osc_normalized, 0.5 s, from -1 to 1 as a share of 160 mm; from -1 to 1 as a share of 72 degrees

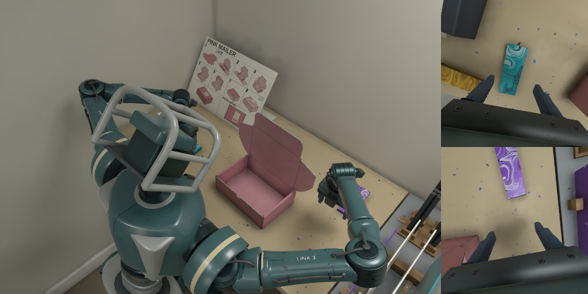R 526 -252 103, 18 1 -98, 5 -100 0, 82. L 370 336 89, 1 0 -100, 13 -99 0, 82. Base. Camera -222 -492 1089, 48 51 -71, 73 -68 1

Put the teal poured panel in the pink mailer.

[0.681, -0.067, -0.056, 0.004, -0.040, 0.015, -0.49, -0.018, 0.030, -0.007, 0.003, -0.001, 0.005, -0.49, 0.000, 0.000, 0.000]
